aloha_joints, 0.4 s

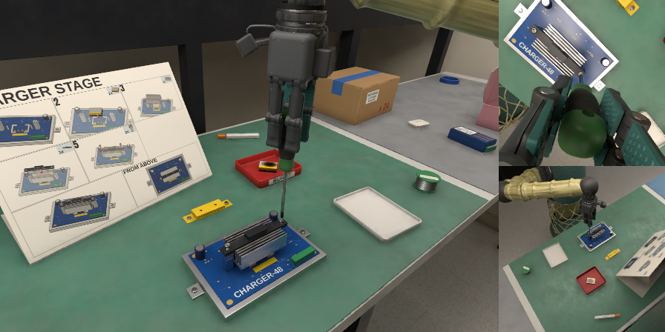R joints 124 30 83 88 -61 -101 -162, 727 -68 240, 0 1 -100, 65 -76 -1, 31. Torso joints 469. Base. Camera 341 163 440, 79 -34 -51, -38 -92 3
[2.168, 0.531, 1.452, 1.540, -1.056, -1.764, -2.824, 0.28, 0.469, 0.000, 0.000, 0.000]

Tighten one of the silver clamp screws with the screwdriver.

[2.185, 0.535, 1.407, 1.555, -1.044, -1.728, -2.540, 0.20, 0.470, 0.000, 0.000, 0.000]
